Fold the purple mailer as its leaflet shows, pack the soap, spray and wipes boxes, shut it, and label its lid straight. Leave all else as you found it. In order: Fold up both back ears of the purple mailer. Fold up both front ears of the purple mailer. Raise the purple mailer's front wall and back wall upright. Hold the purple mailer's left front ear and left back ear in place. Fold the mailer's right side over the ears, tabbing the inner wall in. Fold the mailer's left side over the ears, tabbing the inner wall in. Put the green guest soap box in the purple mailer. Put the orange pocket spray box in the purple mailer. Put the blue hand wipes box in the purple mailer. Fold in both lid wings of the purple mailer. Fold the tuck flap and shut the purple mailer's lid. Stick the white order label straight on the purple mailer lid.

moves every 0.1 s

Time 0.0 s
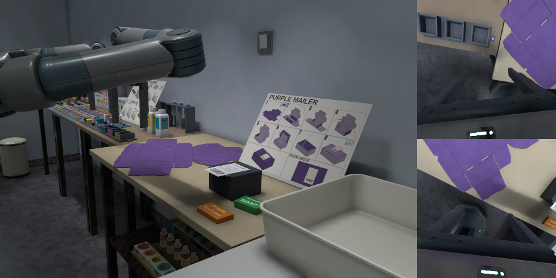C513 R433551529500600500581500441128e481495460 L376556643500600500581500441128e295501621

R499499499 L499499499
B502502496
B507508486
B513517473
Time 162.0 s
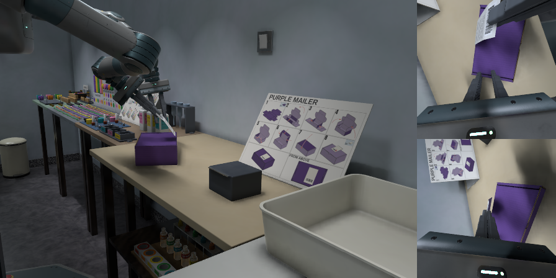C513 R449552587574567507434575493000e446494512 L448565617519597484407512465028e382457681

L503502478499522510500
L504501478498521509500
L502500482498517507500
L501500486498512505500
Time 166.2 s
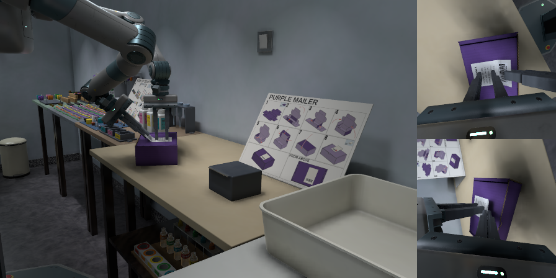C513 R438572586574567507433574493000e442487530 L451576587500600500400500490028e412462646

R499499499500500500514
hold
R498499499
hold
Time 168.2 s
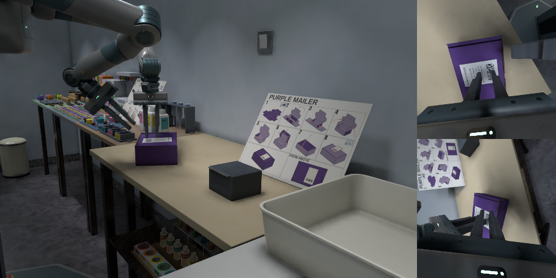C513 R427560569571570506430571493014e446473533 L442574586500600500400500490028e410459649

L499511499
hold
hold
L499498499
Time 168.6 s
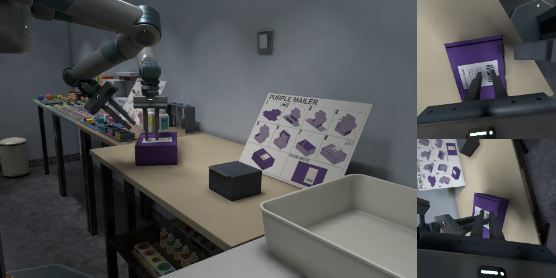C513 R427560569571570506430571493014e446473533 L442577586500600500400500490028e410461649

L499493499
L499485499
L499478499
R499499498 L499481499
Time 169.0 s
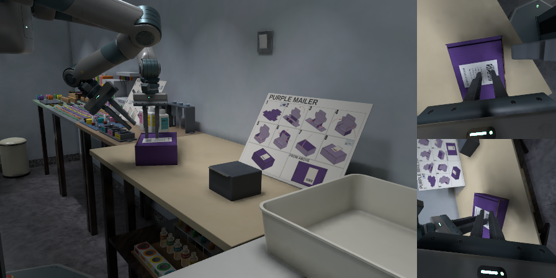C513 R427560569571570506430571493014e446473533 L442573586500600500400500490028e410459650

hold
hold
hold
hold
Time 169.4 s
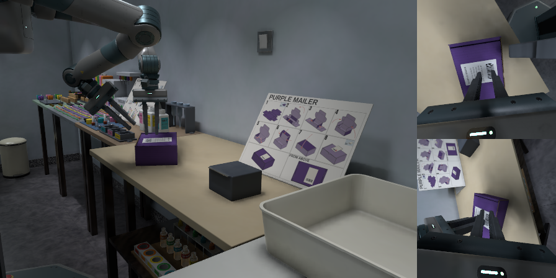C513 R427560569571570506430571493014e446473533 L442571586500600500400500490028e410458650

R500496493500500502540 L498493501500500500540
R500492484500500504540 L496486503500500500540
R501484470500500507540 L490476512499500500532e492481517
R502479459499500509540 L484470522497500500500
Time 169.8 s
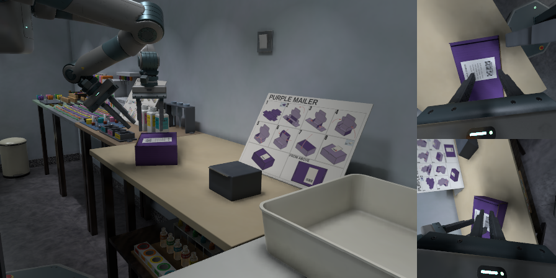C513 R427558565568573506428569493015e449471529 L441568587500600499400500490069e409455652

R501479459499500509540 L477470535496500499500
R501482467499500507524 L471473544494500499500
R500489480 L468478549494500499500
R499494490 L468481548494500500500e451484553
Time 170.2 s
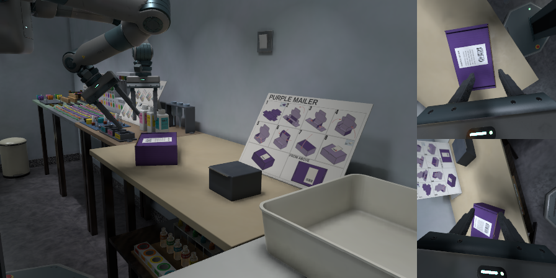C513 R428552554562579506422562492070e456464518 L432558602501600493400501490070e398448668

R499498496 L475485539495500500500
L482490527
L489494514498500501500
hold
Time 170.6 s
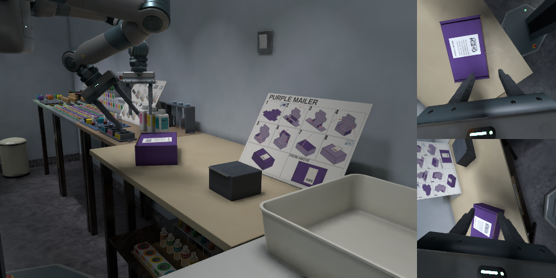C513 R428552553562579506422562492070e456464517 L426555611501599489400500490070e387445679

hold
L499499500500500500500
hold
hold
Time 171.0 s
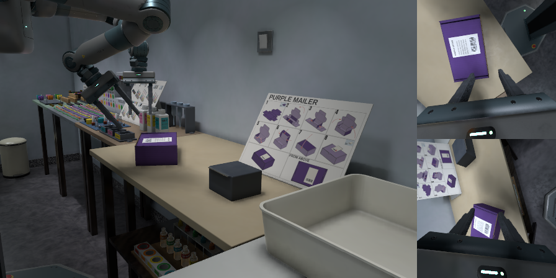C513 R428552553562579506422562492070e456464517 L426555611501599489400500490070e386445680

hold
hold
hold
hold
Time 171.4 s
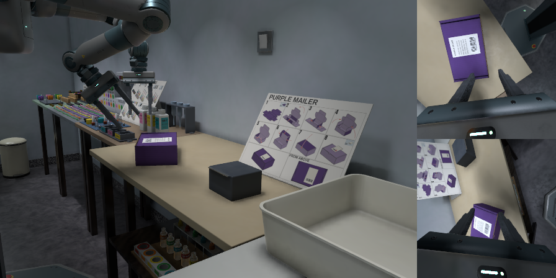C513 R428552553562579506422562492070e456464517 L426555611501599489400500490070e386445680

hold
hold
hold
hold
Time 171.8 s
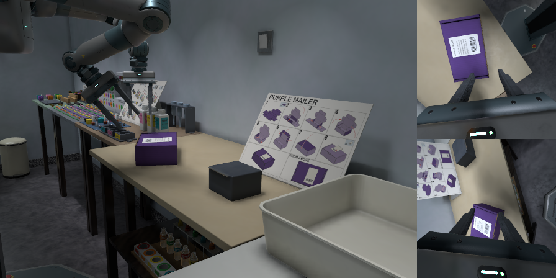C513 R428552553562579506422562492070e456464517 L426555611501599489400500490070e386445680

done
